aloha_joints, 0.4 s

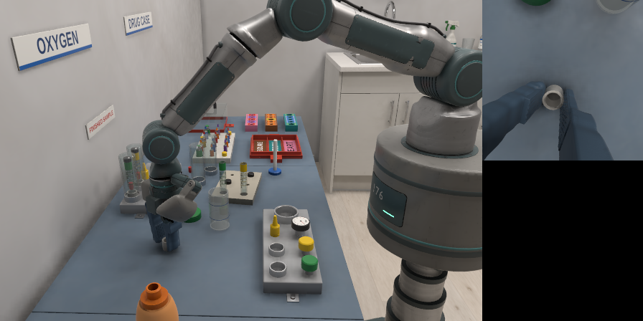R joints 1 63 73 0 44 -39, 703 -9 21, 0 0 -100, -61 79 0, 25. Torso joints 239. Base. Camera 722 763 549, -22 -89 -40, -97 24 -2
[0.015, 1.100, 1.271, 0.006, 0.767, -0.673, 0.28, 0.239, 0.000, 0.000, 0.000]

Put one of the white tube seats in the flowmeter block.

[-0.019, 0.983, 1.404, 0.001, 0.754, -0.693, 0.25, 0.239, 0.000, 0.000, 0.000]
